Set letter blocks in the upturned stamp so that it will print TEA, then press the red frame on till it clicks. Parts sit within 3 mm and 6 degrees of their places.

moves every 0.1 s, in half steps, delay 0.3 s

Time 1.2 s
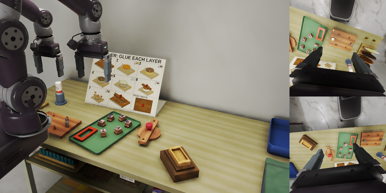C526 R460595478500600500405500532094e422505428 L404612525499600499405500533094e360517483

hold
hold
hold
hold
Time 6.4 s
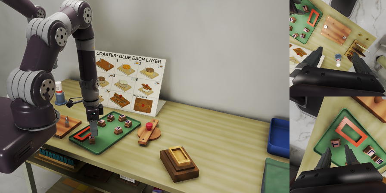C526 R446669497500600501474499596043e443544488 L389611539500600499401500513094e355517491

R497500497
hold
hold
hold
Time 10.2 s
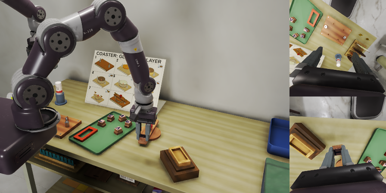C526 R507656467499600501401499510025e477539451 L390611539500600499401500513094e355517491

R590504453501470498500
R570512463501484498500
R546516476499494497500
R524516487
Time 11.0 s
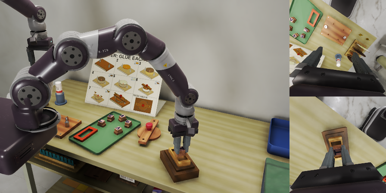C526 R536659453500600501405500470025e490552442 L390611539500600499401500513094e355517491

hold
hold
hold
hold
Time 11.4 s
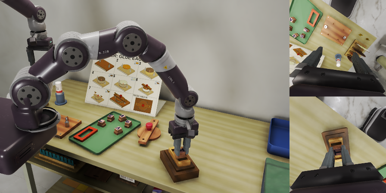C526 R537660453501600500405501470025e490553442 L389612539500600499401500513094e355517491

hold
R496496499
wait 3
R499498497
R501500496
R504502495501500498500
R502504494
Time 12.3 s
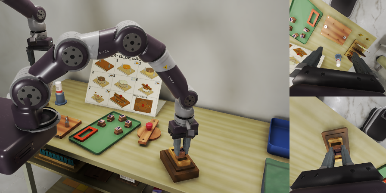C526 R537660453501600500405501470025e490552442 L389612539500600499401500513094e355517491

R499506496
R499508497
R499508497
R497506497
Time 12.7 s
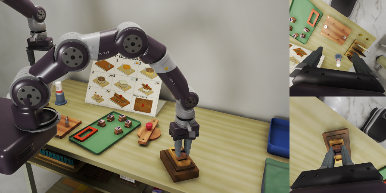C526 R537661452501600501405501470025e491554442 L389612539500600499401500513094e355517491

R499506497
R499506497
R499504497
hold
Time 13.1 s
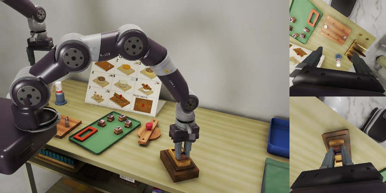C526 R537663452501600501405501470025e491555442 L389612539500600499401500513094e355517491

hold
R496498499500500500513
hold
R498498499
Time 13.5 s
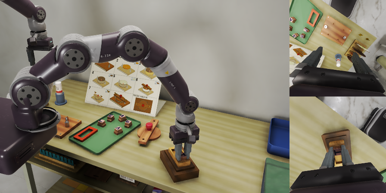C526 R538664451501600501405501470025e492556441 L389612539500600499401500513094e355517491

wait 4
R498496499
R498490499
R498476499
R494464506500500500506
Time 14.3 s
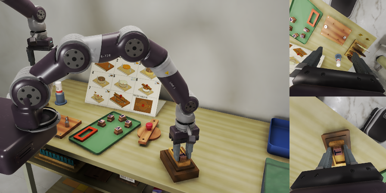C526 R538664451501600501405501470038e492556442 L389612539500600499401500513094e355517491

R476462528500506500500
R453470551500512500500
R437482572500528500500
R430494580499544502500
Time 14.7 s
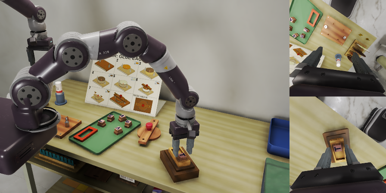C526 R536658454501600501404501472044e489551443 L390612539500600499401500513094e355517491

R431500578499556502500
R435502573502562501500
R436504569502566501500
R436504569502566501500
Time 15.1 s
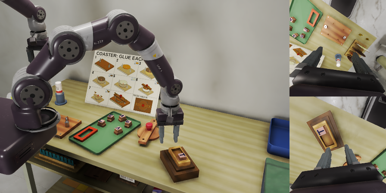C526 R522656470501600500400501501044e482545453 L389612539500600499401500513094e355518491

R435504571502566501500
R435504571501566503500
R438502570499566502500
R438502570500566500500
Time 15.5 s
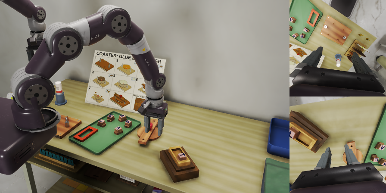C526 R509657486502600500412501548044e475544463 L389612539500600499401500513094e355517491

R437504572502566501500
R438504570502566501500
R438504570502566501500
R438504570502566501500
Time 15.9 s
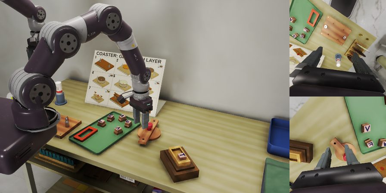C526 R495658501501600500446501584044e467545473 L389612539500600499401500513094e355517491

R437504572502566501500
R435504571500566500500
R434504575500564500500
R432508576502560501500
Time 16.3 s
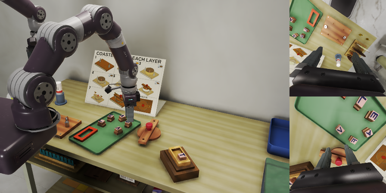C526 R482660516501600500492500600044e459547483 L389612539500600499401500513094e355517491

R431514578503546499500
R437522573503532499500
R452530553502518501500
R471534530
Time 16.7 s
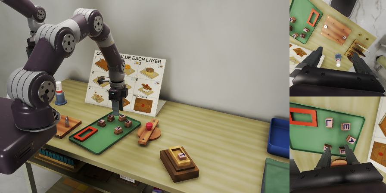C526 R468662533501600499535500594044e449553492 L389612539500600499401500513094e355517491

R487528513
R497516503
R498506499
R498502499
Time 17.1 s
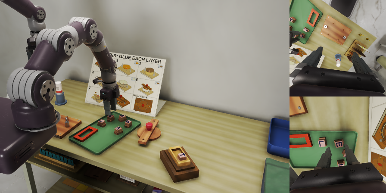C526 R461668541501600500542500591044e445561497 L389612539500600499401500513094e355517491

hold
hold
hold
hold
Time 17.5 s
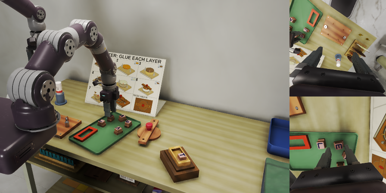C526 R461669541500600500542500591044e445562497 L389612539500600499401500513094e355517491

hold
R501498498
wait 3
R502510501
R502522505
R501526504
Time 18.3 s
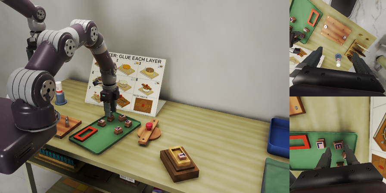C526 R461670542500600500542500591044e446562497 L389612539500600499401500513094e355517491

R500526500
R499516497
hold
hold
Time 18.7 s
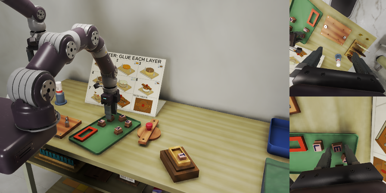C526 R461675542500600500542500591044e446567499 L389612539500600499401500513094e355517491

R498496499500500500460
R498498499500500500460
R501498498500500500461
hold
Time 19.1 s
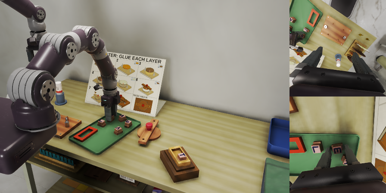C526 R461676542500600500542500591026e446567499 L389612539500600499401500513094e355517491

hold
hold
R498480499
R501458498
R506430494500496500500
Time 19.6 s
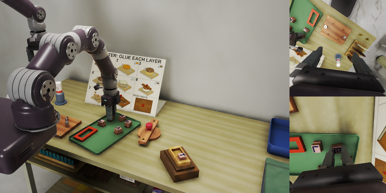C526 R462676542500600500542500591025e446567499 L389612539500600499401500513094e355517491

R514414484500490500500
R533420460500476500500
R552438440500460500500
R563464428497446501500
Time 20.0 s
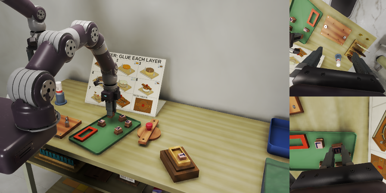C526 R463663541501600501539499592025e446556495 L389612539500600499401500513094e355517491

R563484427497438501500
R561492426498436499500
R560494425499434497500
R559494427499434497500
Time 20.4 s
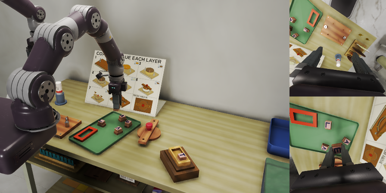C526 R476654527500600501502499600025e453546486 L389612539500600499401500513094e355517491

R560494430498434499500
R561496428498434499500
R561496428500434500500
R559496427500434500500
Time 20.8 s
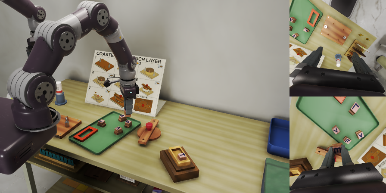C526 R489653512501600501455500589025e461543477 L389612539500600499401500513094e355517491

R561494428499432497500
R561494428499432497500
R561496428499434497500
R560496430499434497500
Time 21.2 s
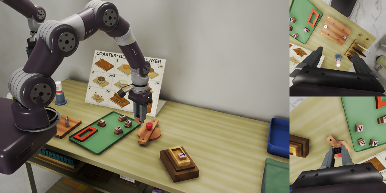C526 R502652497500600501418500557025e469542468 L389612539500600499401500513094e355517491

R560494430499434497500
R562494424498436499500
R565496421498438499500
R568500420499450497500
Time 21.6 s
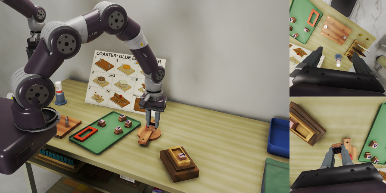C526 R514652483501600501401501517025e477542459 L389612539500600499401500513094e355517491

R565502423501464498500
R551508439501480498500
R534516457
R516516478
